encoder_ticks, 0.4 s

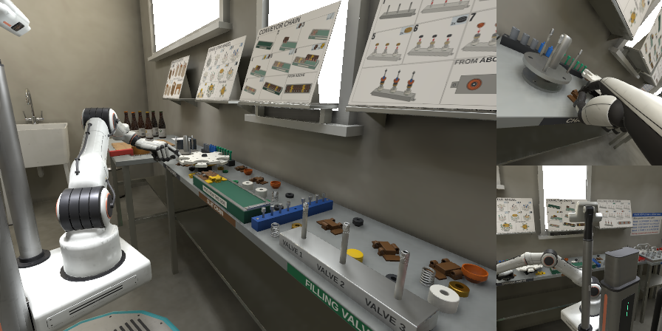R joints -58 46 61 -94 117 78, 583 433 -7, 27 -26 -93, 57 -73 37, 0, tips 47 111 134, 41 156 172, 8 57 91, -14 54 83, -31 53 77. Torso joints 267. Base. Camera -156 -805 364, 72 64 -25, 67 -74 1
1386,2575,2746,976,3380,2937,0,47,111,134,41,156,172,8,57,91,-14,54,83,-31,53,77,267,0,0,2048

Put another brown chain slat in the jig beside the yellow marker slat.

1363,2598,2705,966,3421,2911,0,47,110,134,41,152,174,8,57,90,-14,54,83,-31,53,77,267,0,0,2048
